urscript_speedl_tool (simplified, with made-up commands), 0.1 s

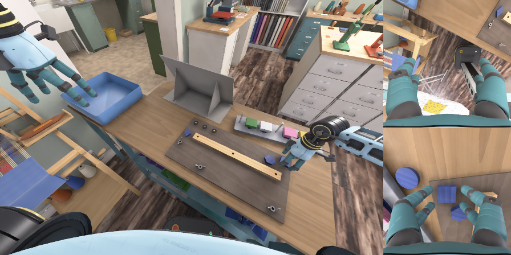R 417 538 248, 0 100 0, -60 0 -80, 50, tips 19 -33 131, 19 33 131, -19 33 131, -19 -33 131. L -324 211 271, 0 100 0, 99 0 -11, 112, tips 19 66 131, 19 -66 131, -19 -66 131, -19 66 131. Base. Camera 575, 0 78 62, 100 0 0

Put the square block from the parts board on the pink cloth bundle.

right: speedl(in_tool([0.001, -0.001, 0.019, 0.00, 0.00, 0.00]), a=5)
right: rq_move(164)
right: set_thumb([0.000, 0.000, 0.000])
right: set_index([0.000, 0.000, 0.000])
right: set_middle([0.000, 0.000, 0.000])
right: set_ring([0.000, 0.000, 0.000])
left: speedl(in_tool([0.000, 0.000, 0.000, 0.00, 0.00, 0.00]), a=5)
left: rq_move(0)
left: set_thumb([0.000, 0.000, 0.000])
left: set_index([0.000, 0.000, 0.000])
left: set_middle([0.000, 0.000, 0.000])
left: set_ring([0.000, 0.000, 0.000])
set_base([0.000, 0.000, 0.00])
